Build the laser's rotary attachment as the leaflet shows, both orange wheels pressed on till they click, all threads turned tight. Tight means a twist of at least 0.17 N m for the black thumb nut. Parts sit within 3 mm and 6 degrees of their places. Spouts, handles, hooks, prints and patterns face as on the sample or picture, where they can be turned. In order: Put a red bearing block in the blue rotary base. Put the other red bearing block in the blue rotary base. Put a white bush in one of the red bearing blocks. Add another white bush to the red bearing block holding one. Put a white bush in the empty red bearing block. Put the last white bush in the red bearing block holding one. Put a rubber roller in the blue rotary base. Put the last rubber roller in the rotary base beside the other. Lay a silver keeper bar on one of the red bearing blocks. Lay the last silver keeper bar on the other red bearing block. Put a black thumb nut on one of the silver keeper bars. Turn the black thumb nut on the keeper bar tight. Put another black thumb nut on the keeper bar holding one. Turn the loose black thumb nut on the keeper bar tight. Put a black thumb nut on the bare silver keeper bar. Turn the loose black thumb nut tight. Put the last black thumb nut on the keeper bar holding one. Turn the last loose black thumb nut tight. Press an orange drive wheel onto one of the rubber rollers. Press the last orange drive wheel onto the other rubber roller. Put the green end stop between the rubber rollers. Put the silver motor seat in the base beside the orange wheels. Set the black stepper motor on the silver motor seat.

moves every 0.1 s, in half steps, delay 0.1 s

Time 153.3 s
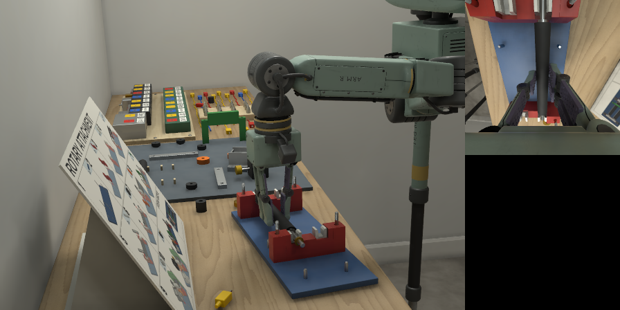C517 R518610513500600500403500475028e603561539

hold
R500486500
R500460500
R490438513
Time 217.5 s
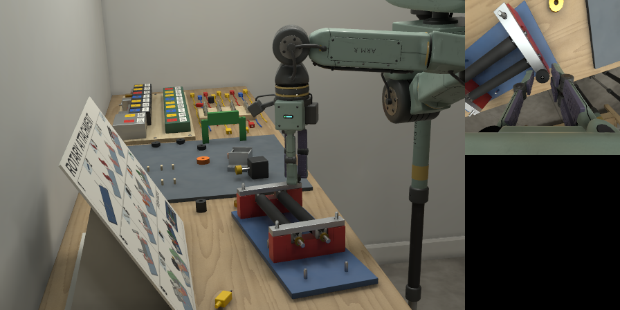C517 R529602543500600500506500600031e619552543

R500500500500386500500e500500500
R500500500500384500500e501496503
R499500502500386500500e499508497
R500500500500386500500e500500500
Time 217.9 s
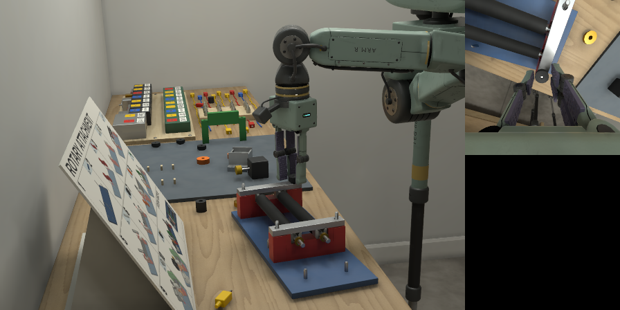C517 R529602543500600500431500573031e619552543

R500500500500384500500e499506497
R500500500500386500500e499496502
R500500500500384500500e497506497
R500500500500384500500e500498500
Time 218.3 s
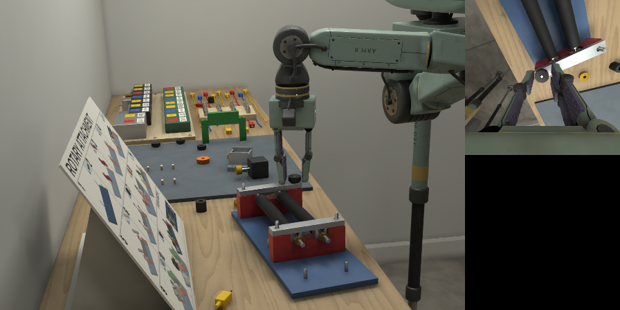C517 R529602543500600500400500498031e619552543

R500502500500386500500e499506497
R500500500500386500500e499496502
R500500500500386500500e499496502
R501498498500390500482e499496502
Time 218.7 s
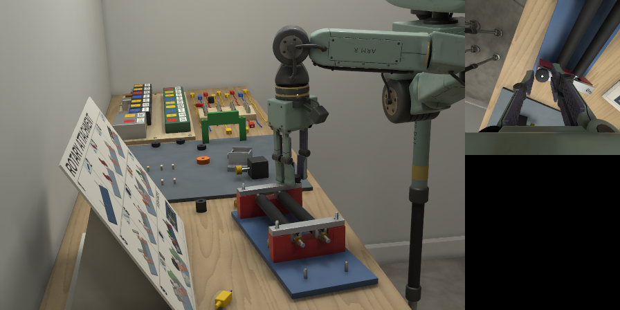C517 R529602543500600500434500425031e619552543

R500500500500426500500
R500500500500468500500
hold
R500500500500502500500
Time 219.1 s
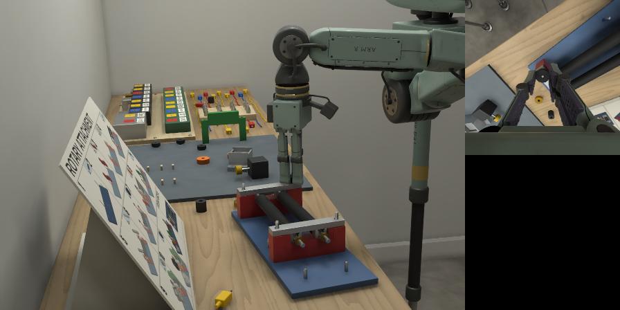C517 R529602543500600500462500407023e619551544

hold
hold
R500500500500544500500
R500500500500586500500
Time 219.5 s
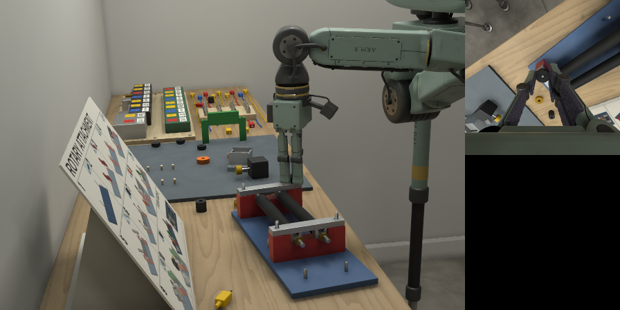C517 R529602543500600500451500413023e619552543

R500500500500604500500e492542483
R500500500500606500500
R498500499500606500500
R498500499500604500500e496514494
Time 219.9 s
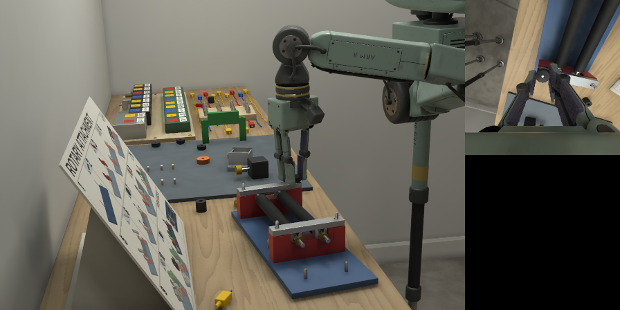C517 R529602543500600500405500469023e618560540

R498500499500608500500e498502499
R498500499500606500500
R498500499500606500500e497496501
R498500499500608500500
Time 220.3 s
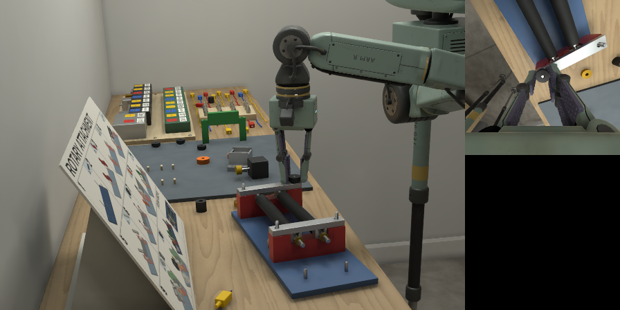C517 R529602543500600500410500544023e618561540

R497500501500606500500e496502498
R497500501500606500500e499494502
R497500501500606500500
R497498501500606500500e497498501
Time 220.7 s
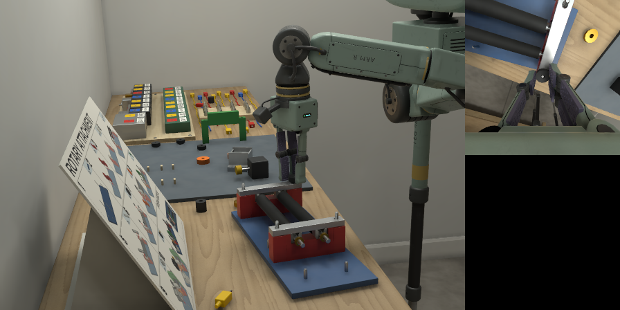C517 R529602543500600500466500594023e617561540

R497498501500606500500e499494502
R497498501500608500500
R497498501500608500500e499494502
R497498501500608500500e499494502
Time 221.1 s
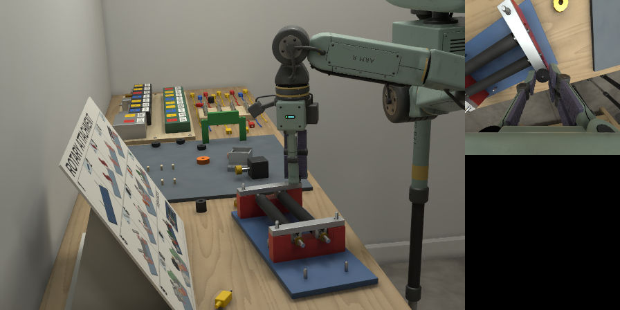C517 R529602543500600500541500591023e617561540

R498498504502604501500e498502499
R499498502502606501500e502496501
R499498502502608501500
R499498502500604500500e500500500
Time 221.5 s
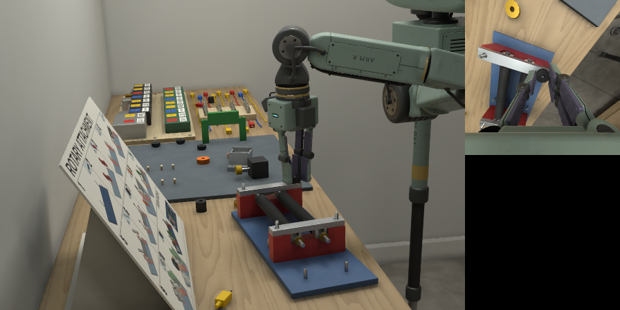C517 R529602543500600500593500538022e617561540

R499498502500584500500e500488504
R499498502500566500500
R499498502500536500500
R499498502500514500500
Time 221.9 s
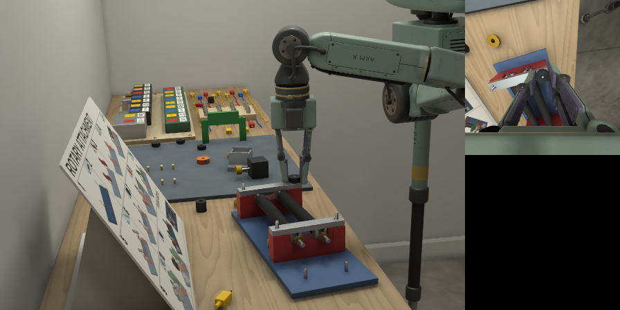C517 R529602543500600500600500492022e617561540

hold
hold
R500498500500514500500
R500498500500528500500
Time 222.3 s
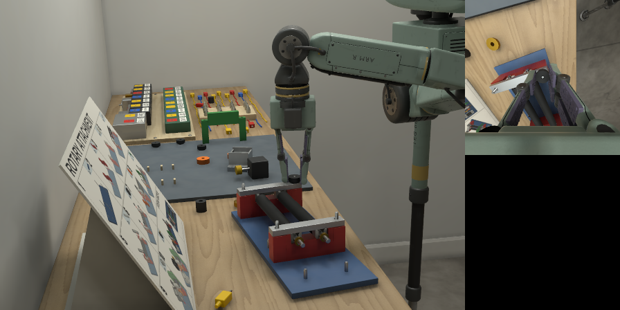C517 R529602543500600500599500488022e617561540

R500498500500542500500
R500498500500548500500e497496501
R500498500500534500500
R498498499500514500500
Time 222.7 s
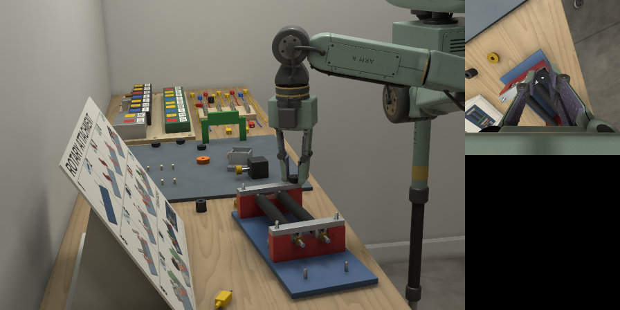C517 R529602543500600500592500462022e617561540

hold
hold
R500500500500500500500
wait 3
R500500500500500500512
hold
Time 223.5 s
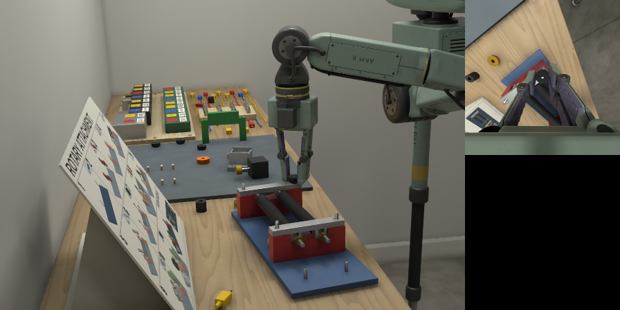C517 R529602543500600500592500461023e617562540

hold
hold
R500498500
R497480503500498500500
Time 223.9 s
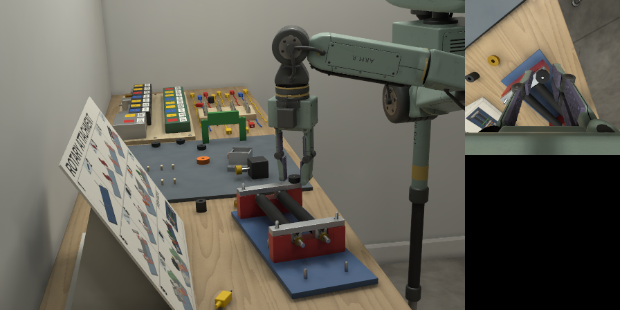C517 R529602543500600500592500461034e617562540

R492460509500494500500
R481458529500484500500
R469470547500470500506
R458486560500462500500
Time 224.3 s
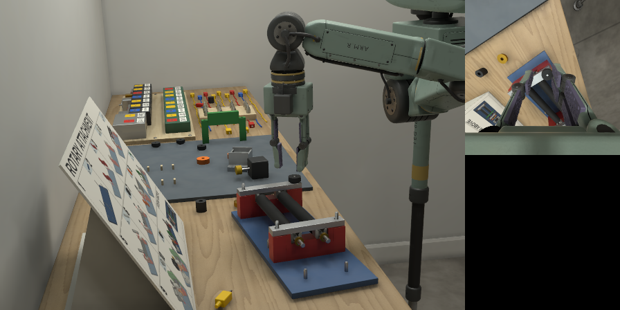C517 R525595549500600500596500472035e613556541

R460496563500462500500
R460502561500462500500
R460504563500460500500
R460504561499460502500
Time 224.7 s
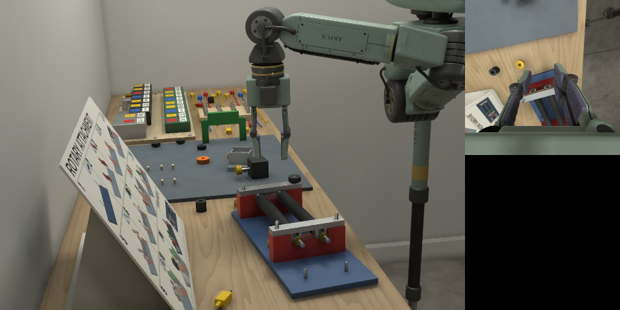C517 R517595562501600500600499500040e603550543

R459504565499460502500e449498506
R460506561502462501500e446506505
R458506562502462501500e446498509
R460504561500462500500e443500510
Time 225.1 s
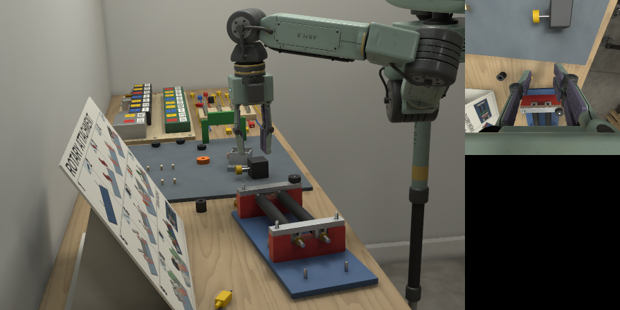C517 R508596575500600500596500528040e592549545

R459504565500460500500e439508510
R460506563502460501500e443500517
R460506561501460503500e446498520
R460504563499460502500e440510518
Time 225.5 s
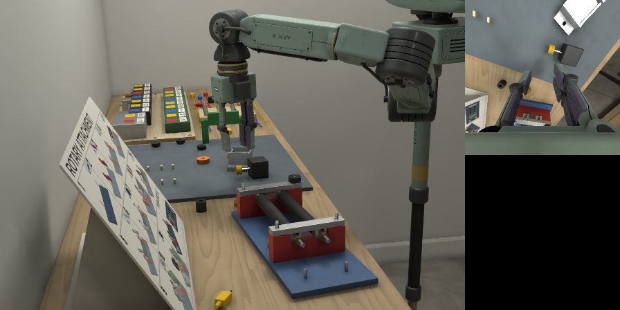C517 R500597588500600500584500554040e580549549

R460506563500460500500e438508521
R460506561500462500500e442498527
R460504563499460502500e441510527
R460504563499462502500e439512530
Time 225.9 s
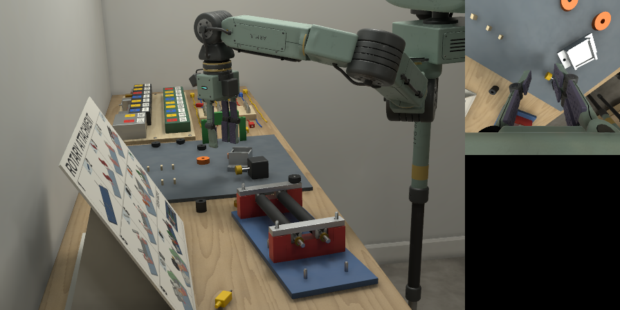C517 R491598601500600499565500576040e567551554

R458506562502462501500
R458504562502460501500
R460504561500460500500
R460504563499460502500e447506542
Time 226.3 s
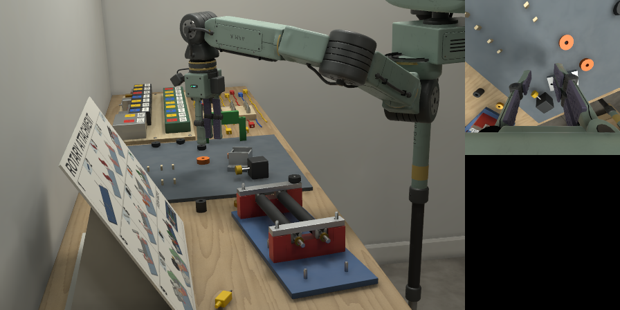C517 R483599614501600500541500591040e555550563

R460506563499462502500e443520541
R460506563502462501500
R460504563502460501500
R460504561499460502500
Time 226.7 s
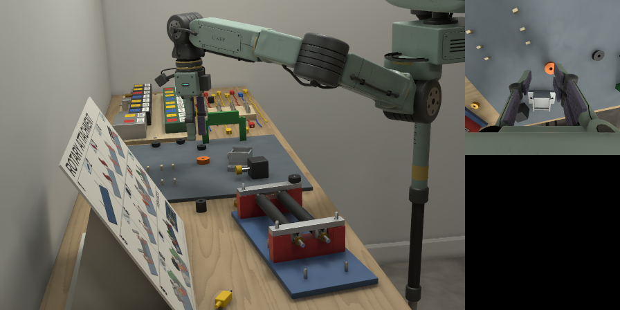C517 R474600628501600500514500599040e544552572

R460504563499460502500
R460506563499462502500
R460506563499462502500
R460506563502462501500
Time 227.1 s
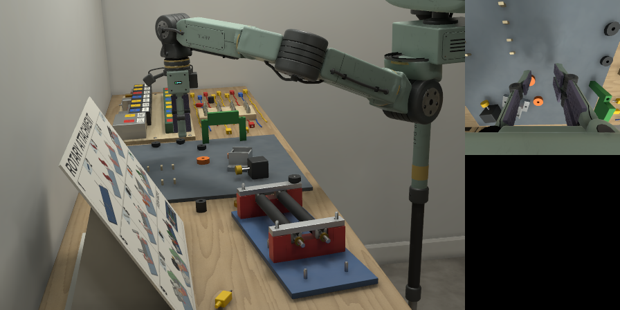C517 R466601641500600499485501599040e535551585

R460504563502462501500
R460506563499460502500
R459506565499460502500
R460506561499462502500
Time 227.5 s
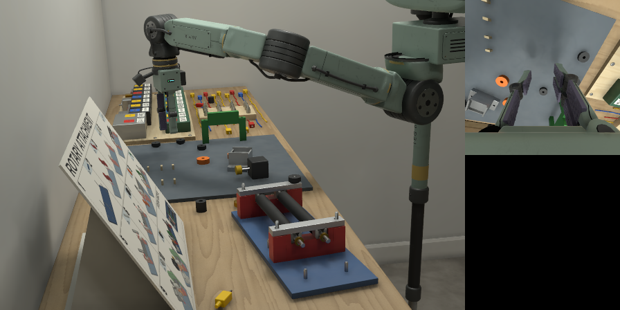C517 R457602654501600500458501591040e528553600

R458506560501462503500
R460510561501462503500
R461518559500462500500
R468526549500470500500
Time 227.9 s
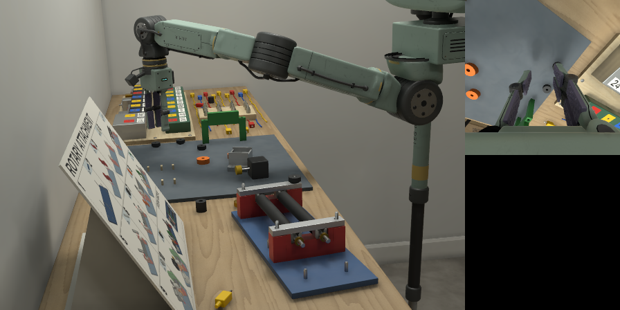C517 R449604667501600500435500576040e523557618

R477532534499478502500
R487524516
R495510507
hold
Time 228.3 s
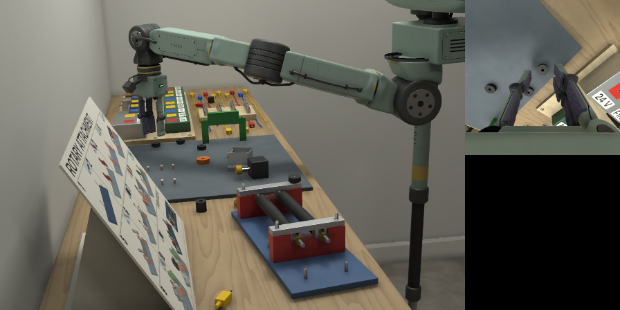C517 R446609671500600500427500569040e522560625

hold
R500518500
R502536501
R502542501500498500500
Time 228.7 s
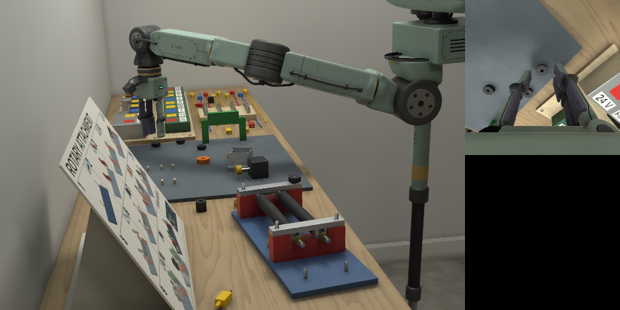C517 R446612672500600500428500569040e521561623

R501534498
R500520500
hold
hold
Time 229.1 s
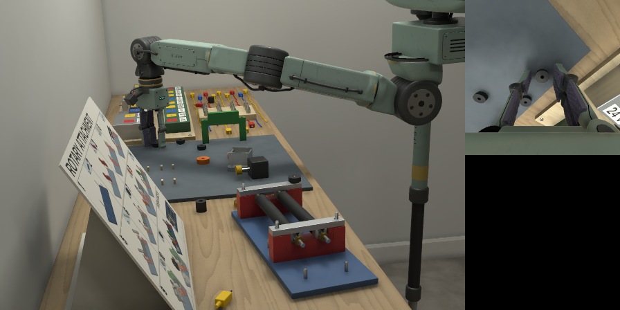C517 R446617672500600500427500568040e521563622

R500500500500500500478
hold
hold
hold
hold
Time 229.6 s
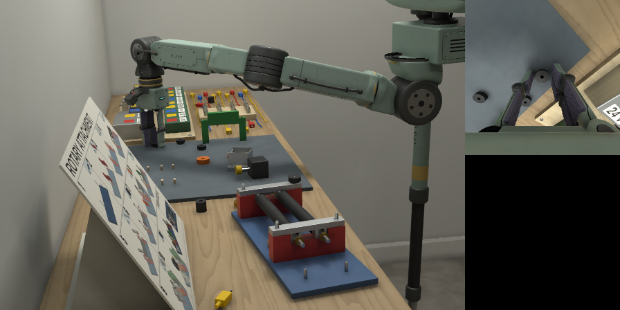C517 R446617672500600500427500568026e521563622

hold
hold
R500500500500500500494
hold
hold
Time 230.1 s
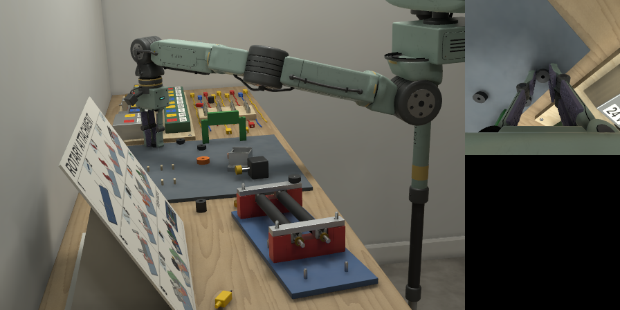C517 R446617672500600500427500568023e521563622

hold
hold
R502476496
R506452487500496500500
R517440461500484500500
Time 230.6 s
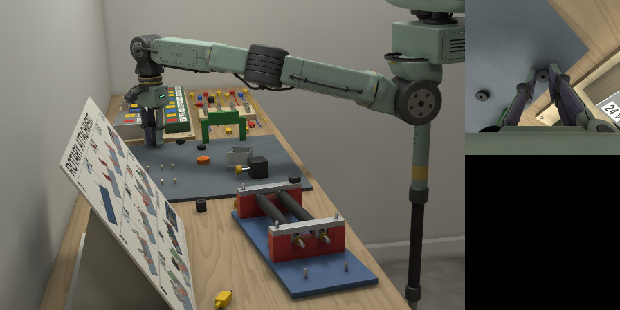C517 R446612671500600500426500568023e521561621

R529448434500472500500
R535462415501464498500
R538474407501462498500
R539484410501462498500
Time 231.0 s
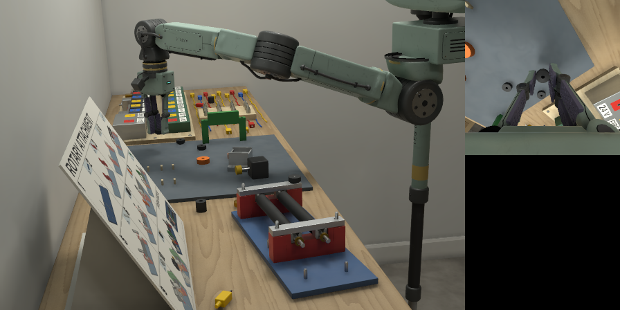C517 R453604655499600500413499549023e527553604

R540490413501462498500e535494410
R539490410501460498500e536500413
R538492407501460498500e538506416
R539490410499462497500e540508423
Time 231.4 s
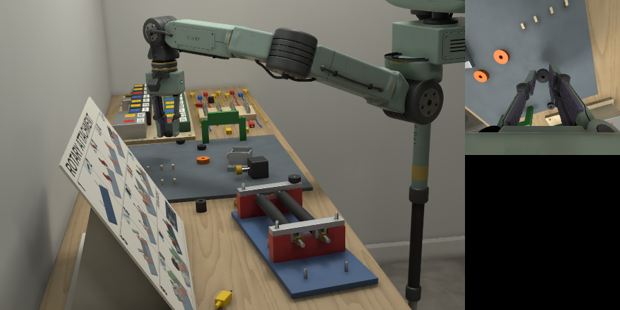C517 R461601636499600500403499523023e535551585

R539492410499462497500
R539492410501462498500
R538490412500462500500
R539490410498462499500e557492444
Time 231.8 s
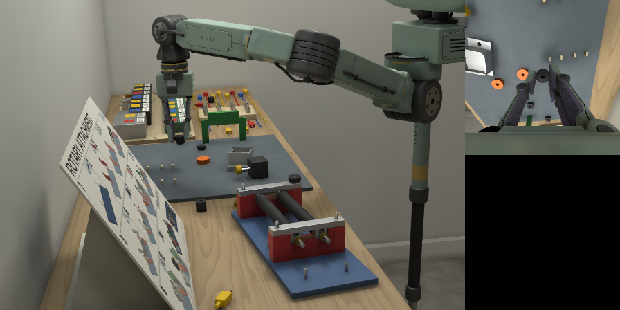C517 R469600618499600500400499495023e546550571

R536490411499462497500e547512446
R537492409501462498500e550516445
R538492412501462498500e556504452
R539490410498462499500
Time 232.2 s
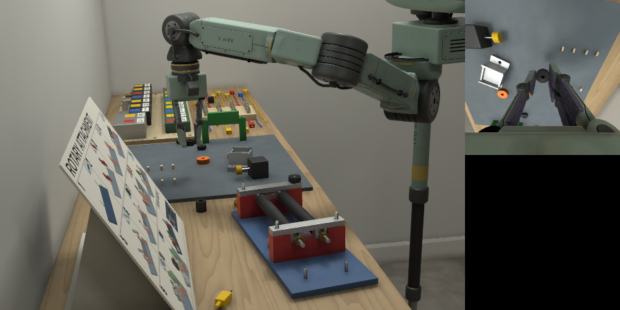C517 R477598599500600500405500468023e558551560

R538490412498462499500
R536490411500462500500
R538490412501462498500
R538490412501464498500
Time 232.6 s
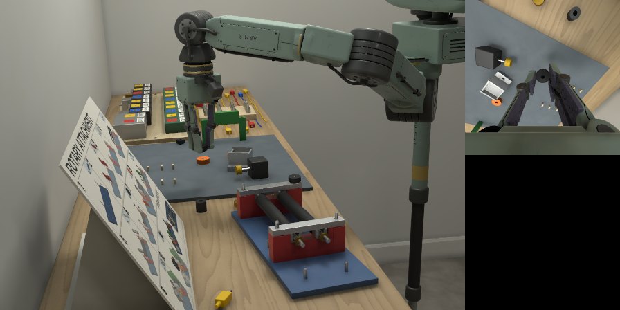C517 R485595580500600500418500443023e570549553

R539490410498462499500
R539490410498462499500
R539490410500462500500
R536492411500462500500e544502484
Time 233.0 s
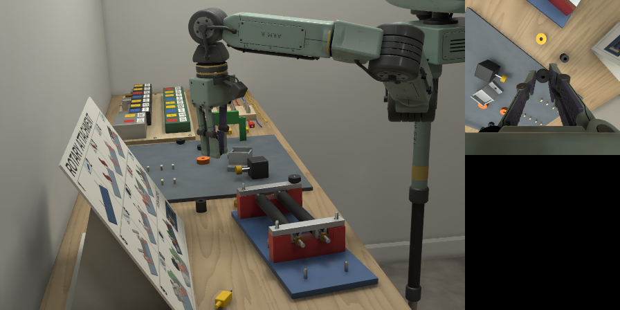C517 R493593562500600500436500423023e582548549

R536494411500462500500
R536498417498464499500
R533500423498466499500
R527506438498474499500
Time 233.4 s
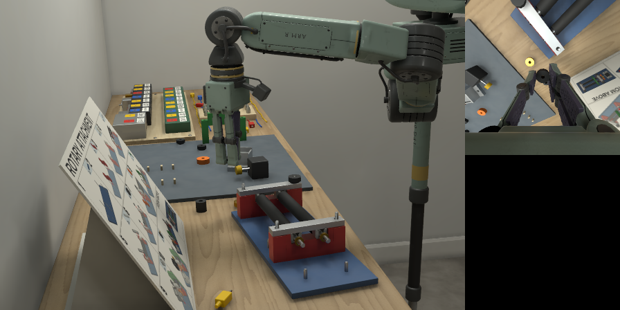C517 R501593544500600500458500409023e590548547

R520512448500480500500
R514522469500486500500
R508528482500492500500
R503522493
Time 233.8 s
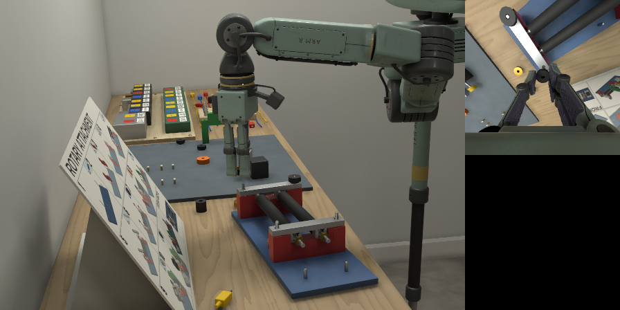C517 R504597536500600500469500405023e593549545

R501508498500498500500
hold
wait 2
R500502500
R499504502
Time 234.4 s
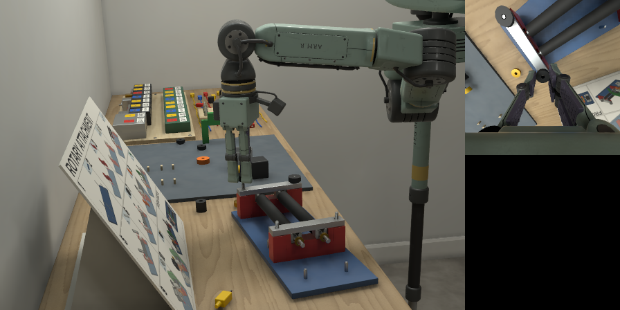C517 R504598536500600500470500405023e593550545

R501508503
R500510500
R501510498
R500510500
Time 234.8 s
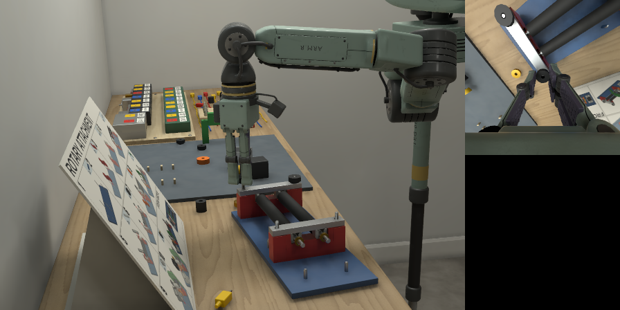C517 R504599536500600500470500405023e593551545

R500510500
R500510500
hold
hold
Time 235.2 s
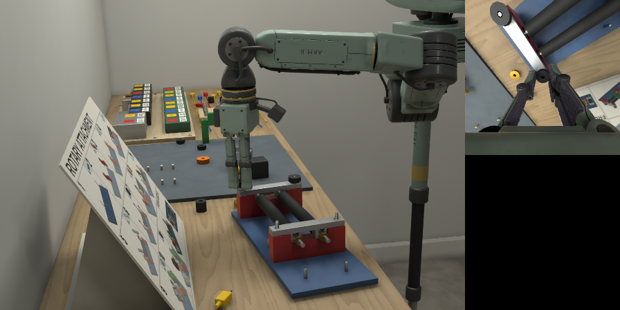C517 R504601536500600500470500405023e594551544

R500502500500548500500
R500502500500594500500
R500502500500612500500
R500502500500614500500
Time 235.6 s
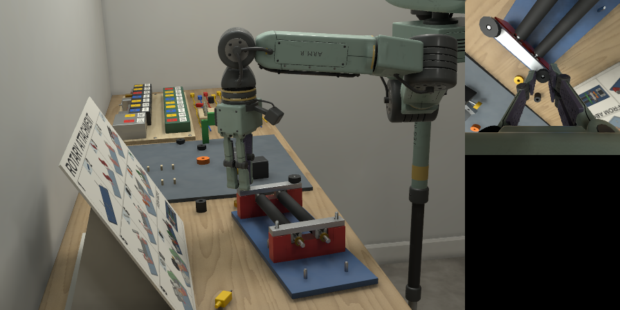C517 R504601536500600500434500425023e593554543

R499502502500618500500
R499502502500616500500e491530490
R499502502500618500500
R499502502500616500500
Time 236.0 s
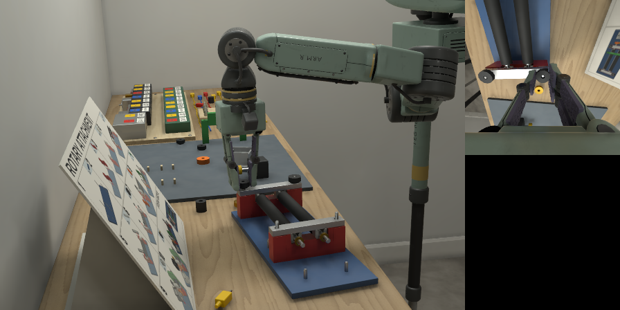C517 R504601536500600500400500498023e592560541

R499502502500618500500
R499502502500618500500
R499502502500616500500e502496501
R499502502501616498500
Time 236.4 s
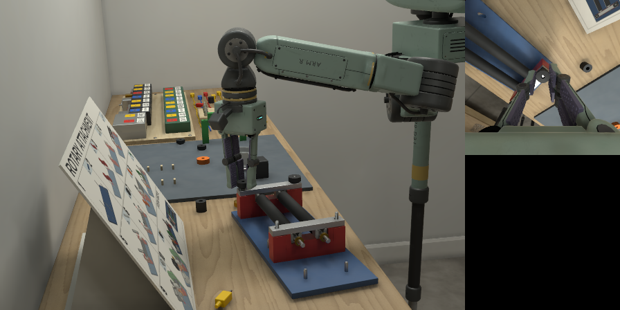C517 R504601536500600499431500573023e592562541

R498502504501616498500
R498502504501618498500e502500501
R498502504502616501500e501490503
R498502504500616500500
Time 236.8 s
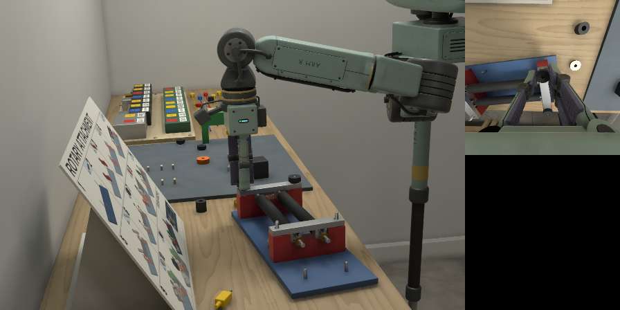C517 R504601536500600500507500600023e592561541

R500502504500616500500
R500502504501616498500e498504499
R500502504501616498500e501492503
R500504504503616499500
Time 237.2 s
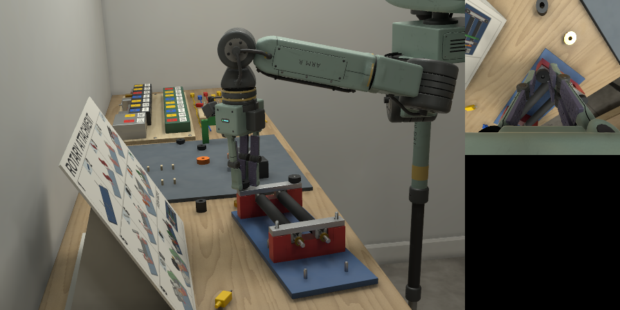C517 R504601536500600499578501562023e592561541

R501504503503616499500
R501504503501616498500e502496501
R501504503500618500500
R501504503500616500500e498500499
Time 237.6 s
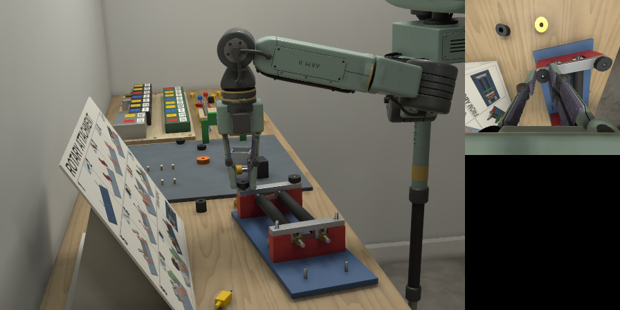C517 R504601536500600500599500484023e592562541

R501504503501616498500
R501504503501610498510
R501504503501576498508
R502502501500534500500
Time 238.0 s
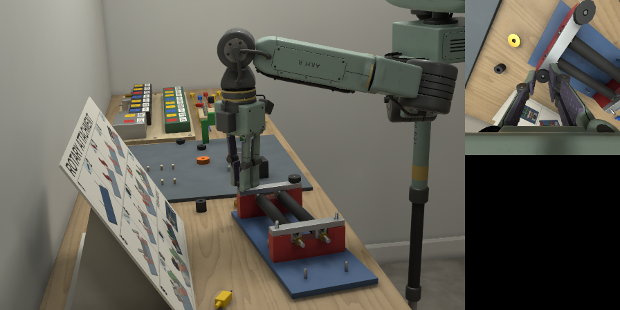C517 R504602536500600500558500419025e591564540

R500498500500508500500
R500498500500490500500e502478505
R500500500500450500500e507464509
R501500498500410500500
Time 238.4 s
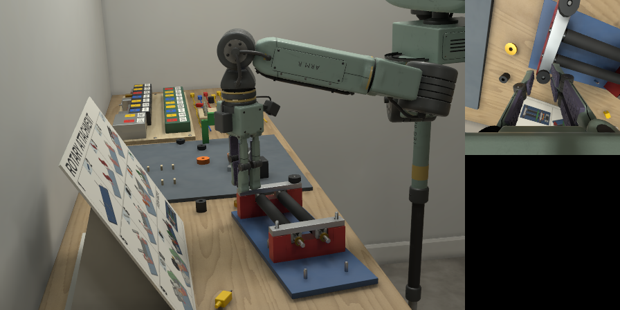C517 R504602536500600500558500418031e592560541

R500500500500390500500
R500500500500386500500
R500500500500384500500e503488503
R500498500499384502500
